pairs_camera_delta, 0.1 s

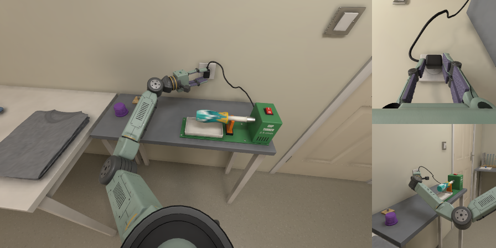R 82 -239 719, 88 -34 33, 0 69 72, 39. Base. Head -8 46. Camera 522, 0 -69 -72

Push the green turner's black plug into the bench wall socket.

position x=+1 y=-5 z=+5 rotation rx=+0.1 ry=-0.5 rz=-0.6 grip=-9 | base forward=+0 left=+0 turn_left=+0.0
